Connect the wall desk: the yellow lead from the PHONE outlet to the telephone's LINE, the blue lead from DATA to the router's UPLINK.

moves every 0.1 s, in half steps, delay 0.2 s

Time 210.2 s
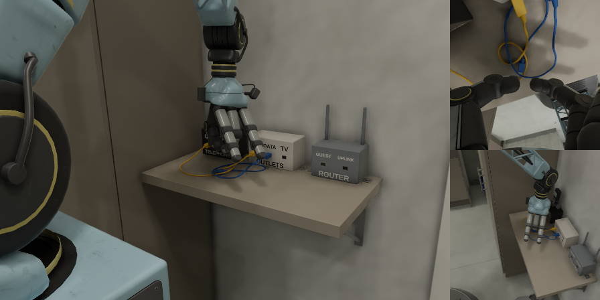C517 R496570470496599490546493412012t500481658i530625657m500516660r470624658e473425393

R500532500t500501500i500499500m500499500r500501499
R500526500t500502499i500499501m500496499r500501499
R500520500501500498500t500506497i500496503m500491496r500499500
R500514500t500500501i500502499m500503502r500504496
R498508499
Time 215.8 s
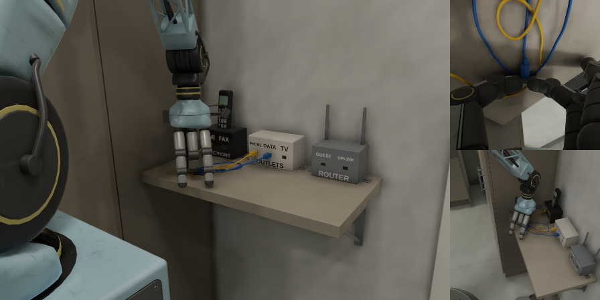C517 R477581472500599487518487402006t500484658i530595676m500513660r470595676e460429402

Rt500495500i500517490m500506500r500517491
Ri500516490r500520487
Ri500512491r500516488
Ri500512490m500501500
Rt500499500i500510492r500508494
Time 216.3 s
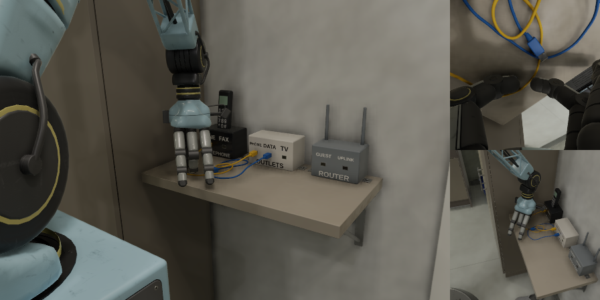C517 R477582472500599487518487402016t500480658i530611668m500519660r470611668e460429402

R503494500
R506490499
R514488501502496504500i500501499r500501499
R520488503504490508500
R529492502506484512500
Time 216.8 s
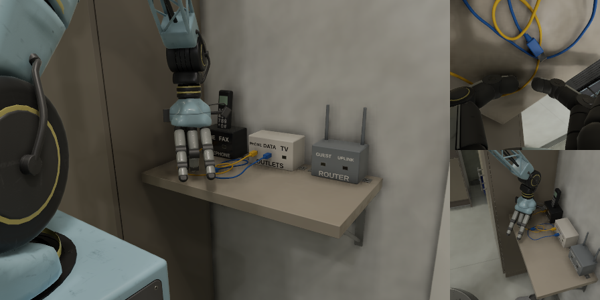C517 R478580472500599487518487402018t500478658i530624657m500520660r470624657e460429402

R527494501506480515500
R524498501507484513500
R516498502505488509500
R507498500
R503500500500498503500
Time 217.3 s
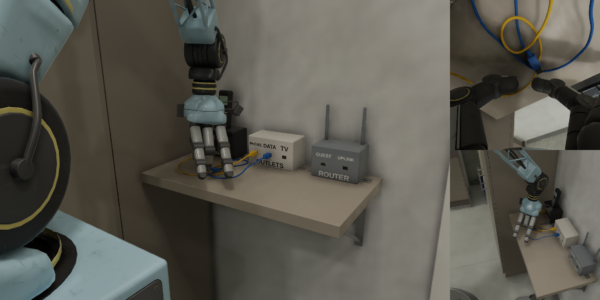C517 R484579473492599492531495405018t500478658i530625657m500520660r470625657e470428398

hold
hold
R503498500500492500500t500501500m500498500
R507496500500484500500t500502499i500499501m500497498r500499501
R512494501500474500500t500501500i500501500m500499500r500501500
